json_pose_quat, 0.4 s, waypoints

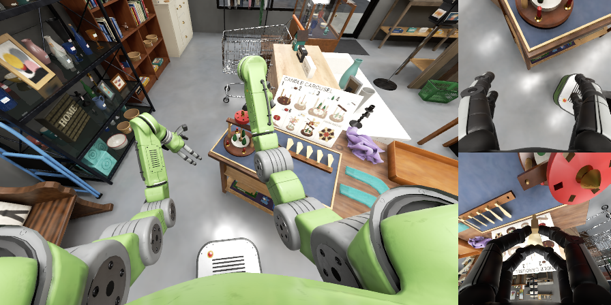R 665 -229 268, 29 -41 -87, 83 55 2, 7, tips 18 -10 147, 18 12 146, -18 5 145, -18 -6 145. L 560 143 128, 19 -42 -89, -88 -47 3, 126, tips 18 74 147, 18 -74 147, -18 -74 147, -18 74 147. Base. Camera 106 -7 737, 57 -6 -82, -10 -100 0
{"right": {"position": [0.665, -0.229, 0.268], "rotation": [0.231, 0.460, 0.850, -0.114], "gripper": 0.007, "thumb": [0.018, -0.010, 0.147], "index": [0.018, 0.012, 0.146], "middle": [-0.018, 0.005, 0.145], "ring": [-0.018, -0.006, 0.145]}, "left": {"position": [0.560, 0.143, 0.128], "rotation": [0.133, 0.836, -0.495, 0.194], "gripper": 0.126, "thumb": [0.018, 0.074, 0.147], "index": [0.018, -0.074, 0.147], "middle": [-0.018, -0.074, 0.147], "ring": [-0.018, 0.074, 0.147]}, "base": [0.000, 0.000, 0.000]}

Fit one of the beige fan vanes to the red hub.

{"right": {"position": [0.684, -0.175, 0.295], "rotation": [0.236, 0.507, 0.818, -0.131], "gripper": 0.000, "thumb": [0.018, 0.001, 0.142], "index": [0.018, -0.004, 0.138], "middle": [-0.018, -0.008, 0.138], "ring": [-0.018, 0.007, 0.138]}, "left": {"position": [0.561, 0.143, 0.127]}}
